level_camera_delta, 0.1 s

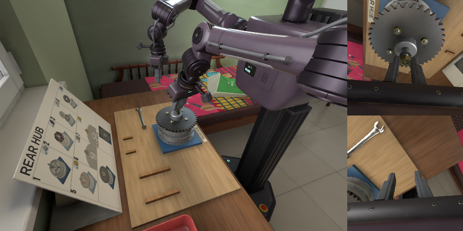R -64 383 787, 0 100 0, 18 0 98, 36. L 24 381 551, -20 93 29, -82 0 -58, 20. Base. Camera 552, 1 61 79, 100 -2 0

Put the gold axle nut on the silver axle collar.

R500500500500500500500 L501501500500500500513 B500500500
